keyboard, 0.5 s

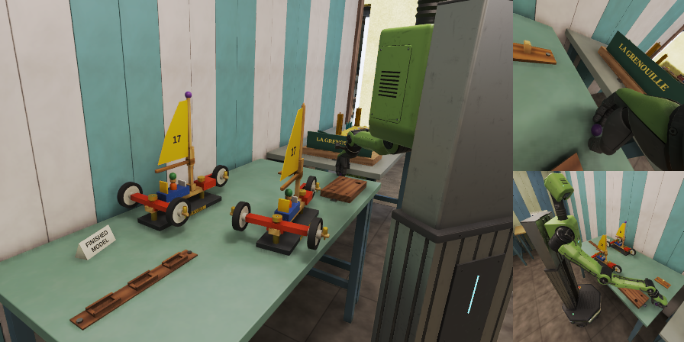R 407 478 1472, 0 100 -1, -4 1 100, 29, tips 15 25 124, 24 69 125, 6 68 126, -10 40 66. Base. Camera 493, 1 31 95, 100 -3 0

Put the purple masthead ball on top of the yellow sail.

> x12 thumb 0 1 0 index 0 -2 0 middle 0 -2 0 ring 0 0 1
